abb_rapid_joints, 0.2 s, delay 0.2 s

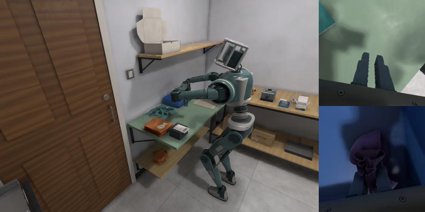R joints 77 26 -96 38 89 -66 13, 647 -301 34, 14 -1 -99, 1 -100 1, 14. L joints 82 28 -89 105 83 -90 -4, 418 73 131, -1 1 -100, -99 -17 0, 12. Torso joints 390. Base. Camera -314 1269 806, 60 -67 -43, -76 -65 -7
T_ROB_R: MoveAbsJ [77.4,25.5,-95.6,38.1,89.3,-66.5,13.3], vmax, fine, tool0;
T_ROB_R: g_MoveTo 13.5;
T_ROB_L: MoveAbsJ [82.2,28.3,-89.2,104.8,82.8,-89.5,-3.7], vmax, fine, tool0;
T_ROB_L: g_MoveTo 12.1;
Set_torso [389.9];
Set_base [0.0,0.0,0.0];

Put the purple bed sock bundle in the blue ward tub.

T_ROB_R: MoveAbsJ [76.9,25.1,-95.4,37.2,89.1,-66.0,13.0], vmax, fine, tool0;
T_ROB_R: g_MoveTo 10.2;
Set_base [0.0,0.1,0.0];
